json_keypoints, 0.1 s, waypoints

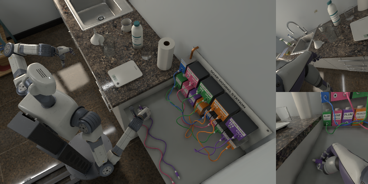R 399 -363 14, 41 53 -74, 79 -61 0, 3, tips 16 34 125, 16 60 126, 6 44 73, -10 40 65, -21 39 58. L 401 199 272, 0 0 -100, -100 0 0, 96, tips 15 12 123, 21 -106 124, 4 -106 125, -13 -107 122, -28 -104 102. Base. Camera -152 -688 1375, 42 26 -87, 47 -88 -4
{"right": {"points": [349.8, -427.0, 102.5, 389.9, -356.0, 13.7, 408.5, -370.3, 13.7], "thumb": [16.5, 33.6, 124.9], "index": [15.9, 60.0, 126.3], "middle": [6.3, 44.1, 73.3], "ring": [-9.7, 40.5, 64.9], "little": [-21.1, 39.3, 58.4]}, "left": {"points": [401.5, 198.9, 391.6, 343.5, 198.8, 271.6, 459.5, 198.9, 271.5], "thumb": [15.1, 12.0, 123.1], "index": [21.1, -105.7, 124.2], "middle": [4.0, -106.2, 125.3], "ring": [-12.5, -106.9, 121.5], "little": [-28.1, -104.4, 102.2]}, "base": [0.0, 0.0, 0.000]}

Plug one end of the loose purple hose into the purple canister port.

{"right": {"points": [345.8, -429.3, 112.8, 386.8, -359.4, 23.7, 402.7, -371.6, 23.7], "thumb": [15.5, 45.3, 121.0], "index": [17.0, 47.0, 122.3], "middle": [6.3, 44.1, 69.2], "ring": [-9.6, 40.3, 60.9], "little": [-20.0, 39.2, 56.0]}, "left": {"points": [402.3, 198.1, 391.5, 344.2, 198.0, 271.6, 460.2, 198.1, 271.5]}}
